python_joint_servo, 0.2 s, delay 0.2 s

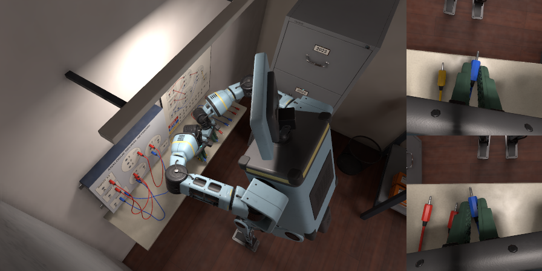R joints 112 17 -107 79 -72 88 47, 453 -95 36, -44 -10 -89, -23 97 0, 12. L joints 114 18 -104 89 -73 85 64, 432 61 65, -37 4 -93, 8 100 1, 11. Torso joints 397. Base. Camera 69 627 1346, 29 -45 -84, -83 -56 1
right.servo_j([1.951, 0.291, -1.871, 1.385, -1.249, 1.543, 0.817])
right.gripper.move(0.012)
left.servo_j([1.983, 0.312, -1.808, 1.555, -1.281, 1.478, 1.114])
left.gripper.move(0.011)
torso.move(0.397)
base.move(0.000, 0.000, 0.000)

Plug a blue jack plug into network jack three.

right.servo_j([2.124, 0.367, -1.815, 1.685, -1.242, 1.524, 0.995])
right.gripper.move(0.000)
left.servo_j([2.099, 0.422, -1.771, 1.794, -1.314, 1.493, 1.153])
left.gripper.move(0.000)
torso.move(0.398)
